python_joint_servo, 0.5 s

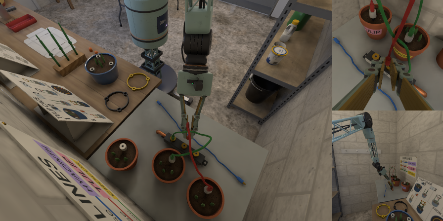R joints 37 51 112 35 -26 -13, 712 -617 134, 33 -56 -76, -87 -49 -2, 13. Torso joints 227. Camera 793 -880 734, -31 42 -86, 82 58 -1
arm.servo_j([0.643, 0.893, 1.955, 0.617, -0.448, -0.230])
arm.gripper.move(0.013)
torso.move(0.227)

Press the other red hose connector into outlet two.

arm.servo_j([0.555, 1.009, 1.933, 0.844, -0.763, -0.187])
arm.gripper.move(0.000)
